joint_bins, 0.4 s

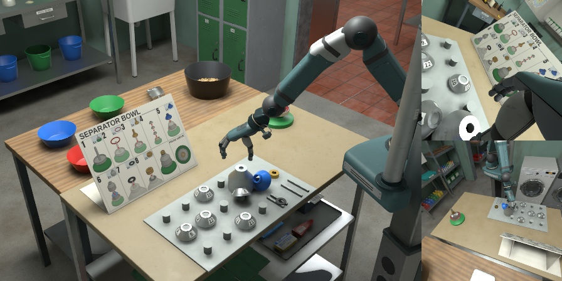R joints -54 32 114 -2 0, 375 458 149, 0 0 -100, 59 81 0, 77, tips 15 1 125, 24 93 125, 7 92 125. Torso joints 755. Base. Camera -883 1121 1158, 76 -34 -55, -41 -91 0

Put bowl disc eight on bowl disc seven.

128 138 137 110 128 153 128 134 128 128 121 128 128 121 128 128 128 128 128
